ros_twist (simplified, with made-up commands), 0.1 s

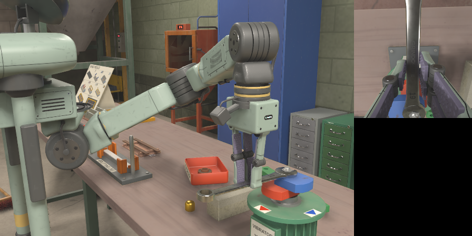R 420 -494 204, 0 -1 -100, 4 100 -1, 19. Base. Camera -36 -959 469, 52 82 -23, 84 -54 -2

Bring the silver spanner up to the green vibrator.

twist: {linear: {x: 0.001, y: -0.023, z: 0.000}, angular: {x: -0.04, y: -0.02, z: 0.22}}
gripper: {position: 0.000}
cmd_vel: {linear: {x: 0.000, y: 0.000}, angular: {z: 0.00}}
